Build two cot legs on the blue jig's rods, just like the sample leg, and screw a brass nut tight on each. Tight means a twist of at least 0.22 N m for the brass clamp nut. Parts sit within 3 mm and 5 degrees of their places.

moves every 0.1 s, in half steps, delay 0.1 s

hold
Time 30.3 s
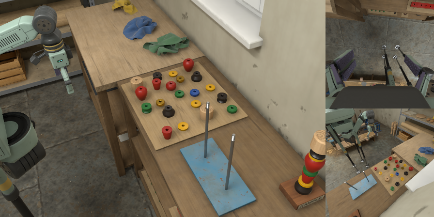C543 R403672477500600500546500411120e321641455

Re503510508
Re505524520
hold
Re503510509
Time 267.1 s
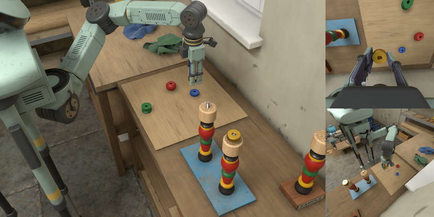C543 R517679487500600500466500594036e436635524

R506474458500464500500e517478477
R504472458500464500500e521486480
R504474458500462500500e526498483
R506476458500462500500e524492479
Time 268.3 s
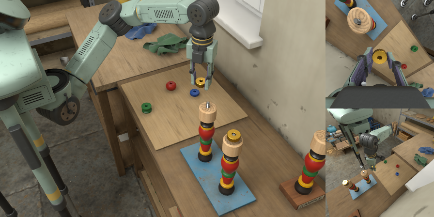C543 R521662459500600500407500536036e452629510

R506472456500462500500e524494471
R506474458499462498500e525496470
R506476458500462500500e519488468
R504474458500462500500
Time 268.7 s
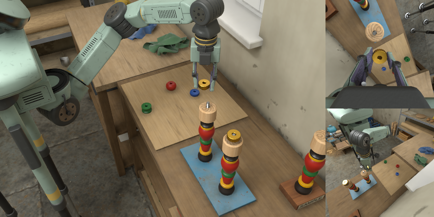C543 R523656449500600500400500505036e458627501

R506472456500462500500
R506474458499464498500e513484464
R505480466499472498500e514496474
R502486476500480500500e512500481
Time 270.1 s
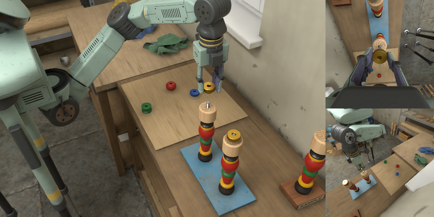C543 R525651438500600500404500471036e462624493

R499546498
R500542500
R501528502498500501500
R500516500
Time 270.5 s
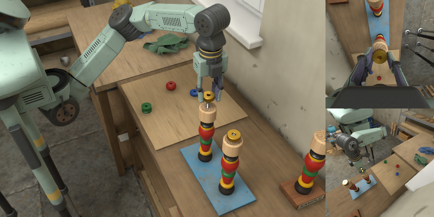C543 R525660438500600500404500471036e462627497

R500510500
R500506500
hold
hold
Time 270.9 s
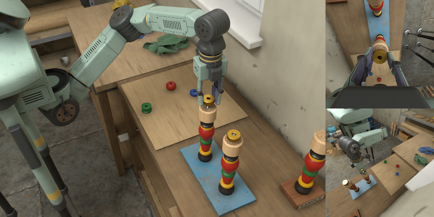C543 R525662438500600500404500471036e462628497

hold
R500502500
R500508500
R500510500
R500510500500506500500
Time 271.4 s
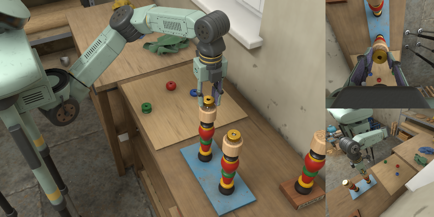C543 R525664438500600500404500471036e462628497

R500506500500542500500
R500502500500580500500
R500502500500602500500e520536503
R500502500500608500500
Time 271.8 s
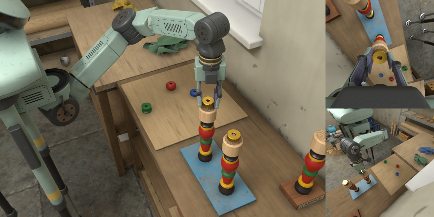C543 R525664438500600500400500510036e464631498

R500502500500612500500
R500502500500610500500
R502502499500612500500
R502502499500612500500e504508501
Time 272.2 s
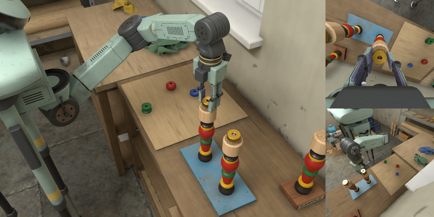C543 R525664438500600500440500580036e467638499

R502502499500612500500
R502502499500610500500e496496501
R502502499500612500500
R502502499499612498500e499502503
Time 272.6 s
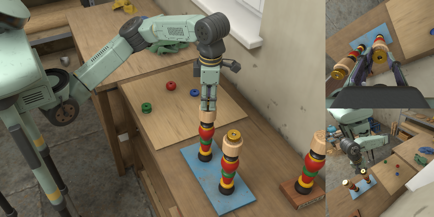C543 R525664438500600500518500598036e468639498

R502502499499614498500e497498503
R502502499500612500500e500500500
R502502499500610500500e498496501
R502502499500612500500
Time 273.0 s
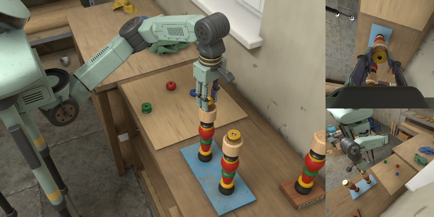C543 R525664438500600500590500543036e468639499

R502502499500612500500e502502499
R502502499500610500500e500500500
R501502497500612500500e501500497
R501502497500612500500e499498498
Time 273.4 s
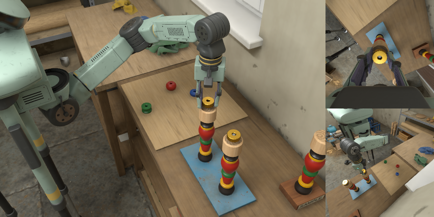C543 R525664438500600500596500473036e468639499

R501502497500612500500
R501502497500612500500e498496501
R501502497500610500500
R501502497500610500500e497494499
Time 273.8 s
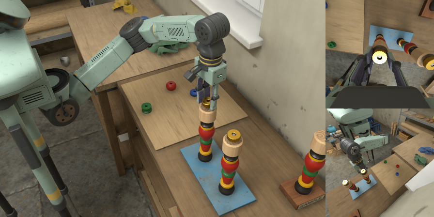C543 R525665438500600500535500406036e469640498

R501502497500612500500e496496501
R501502497500612500500
R499502498500608500500
R499502498500596500500
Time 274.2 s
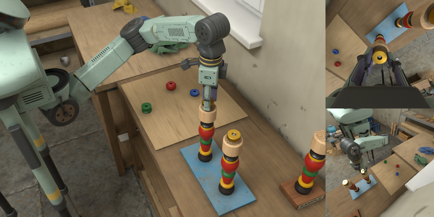C543 R525665438500600500464500407036e469640498

R499502498500558500500
hold
hold
hold
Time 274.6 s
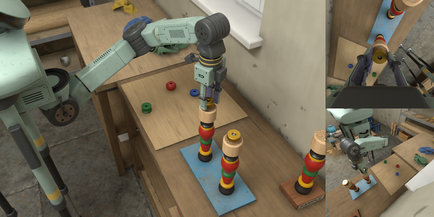C543 R525665438500600500434500425036e471643498

R500502500500500500510
R500500500500494500500
R502500499500466500500
R500500500500436500500
R500498500500410500500
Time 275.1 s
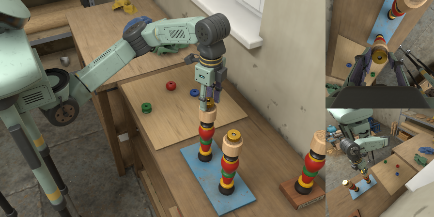C543 R525665438500600500441500419047e471643498

R500500500500394500500
R500500500500388500500
R500500500500388500500e479466501
R500498500499390498500
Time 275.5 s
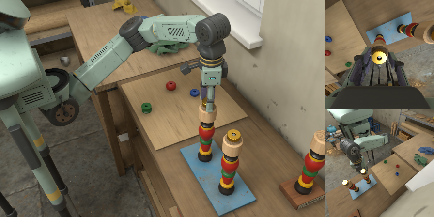C543 R525665438500600500521500402047e467636498

R501498502500390500500
R501500502500390500500
R500500500500388500500e492488501
R499500498500388500500e499502503
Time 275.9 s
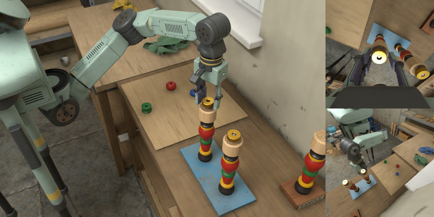C543 R525665438500600501586500449047e463630498

R500502500500388500500e503506501
R500500500500388500500e498500501
R500498500500390500500e499502503
R500500500500390500500e498498501
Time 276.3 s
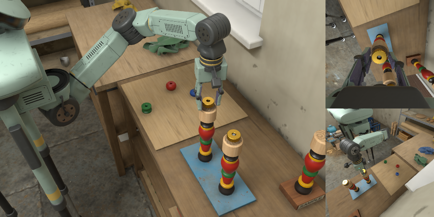C543 R525665438500600500596500529047e464631498

R500502500500388500500e499502503
R500500500500388500500e498498501
R500500500500388500500e501502502
R500500500500390500500e498498501
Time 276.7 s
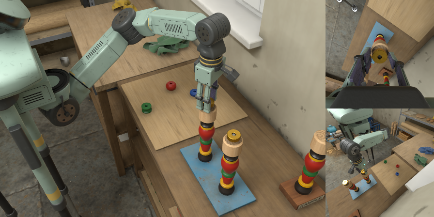C543 R525665438500600500551500586047e463630498

R498500501500388500500e501502502
R498498501500388500500e498498501
R500500500500390500500e500502500
R500500500500388500500e499498498
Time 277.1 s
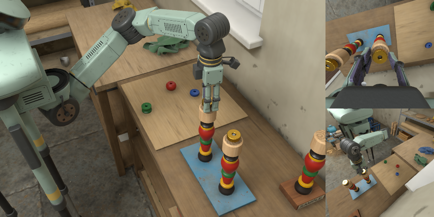C543 R525665438500600500472500596047e463630498

R500500500500390500500e502500499
R500500500500386500500e499496498
R500500500501388502500e502502499
R500500500501388502500
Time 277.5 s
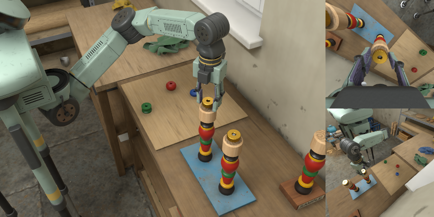C543 R525665438500600500406500535047e463630498

R500500500500390500500
R500500500500402500500e483476495
R500500500500420500480e500502500
R502502499500454500500
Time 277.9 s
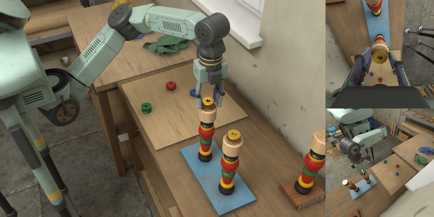C543 R525665438500600500406500466047e461626497

hold
hold
R500500500500506500500
R500500500500530500500e508516506
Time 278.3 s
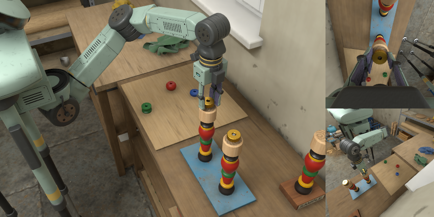C543 R525665438500600500414500448037e462627497

R500500500500558500500
R500500500500586500500
R500500500500604500500
R501500502500610500500
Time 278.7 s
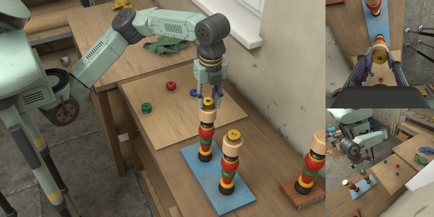C543 R525665437500600500401500485037e464631498

R501500502500612500500
R501500502500612500500e520536502
R503500501498610501500
R503500501498612501500e503506501
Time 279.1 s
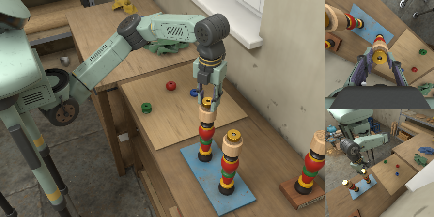C543 R525665438500600500429500571036e469640499

R503500501499610498500
R503500501499610498500e496494501
R504500501499610498500
R504500501499612498500e502506499
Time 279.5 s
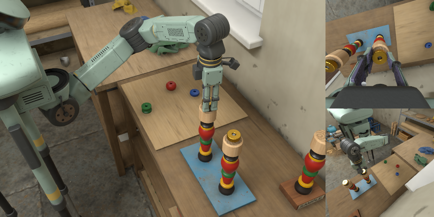C543 R525665438499600500493500600036e468639499

R504500501499612498500e498498501
R504500499500612500500
R504500499498612501500e497492499
R504500499498612501500
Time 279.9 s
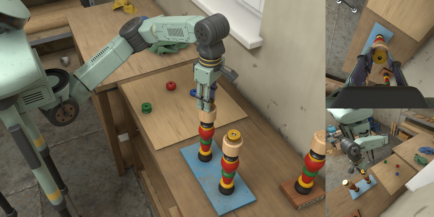C543 R525665438500600501569500572036e469640499

R504500499497612499500e498498501
R504500499497612499500e498498501
R503500497498612501500e502502499
R503500497500610500500e501498497
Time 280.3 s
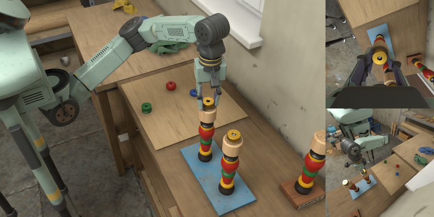C543 R525665438500600500600500497036e468639499

R503500497500610500500
R501500497500612500500e497496499
R501500497500614500500e499496498
R501500497500610500500e504504499
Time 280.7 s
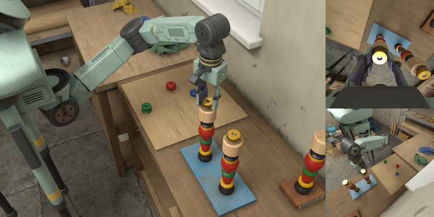C543 R525665438500600500558500418036e468639499

R501500497500612500500e500498500
R499500498500612500500
R499500498500608500500
R499500498500596500500
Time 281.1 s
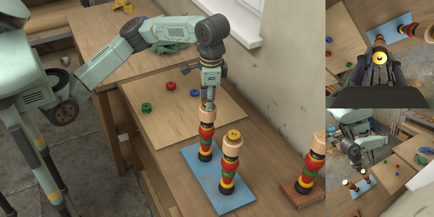C543 R525665438500600500478500402036e470642499

R499500498500574500500e502504499
R500500500500544500500
hold
hold
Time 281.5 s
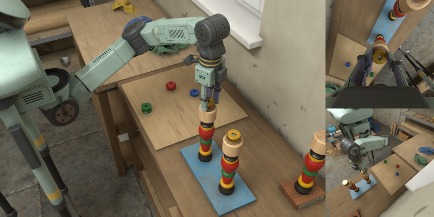C543 R525665438500600500438500422036e470642498

hold
R500500500500500500510
R500498500500494500500
R500498500500470500500
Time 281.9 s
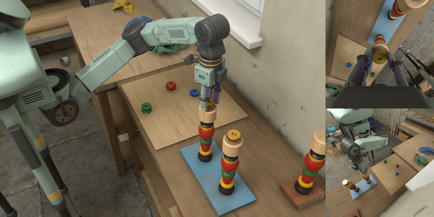C543 R525665438500600500439500421042e470642498

R502500499500442500500
R500500500500414500500e485474501
R500500500500398500500
R500498500500392500500
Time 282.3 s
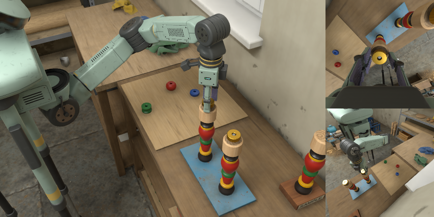C543 R525665438500600500492500400046e467637498

R500498500498388501500
R501500502498390501500
R501500502500386500500
R500500500500390500500e491484499
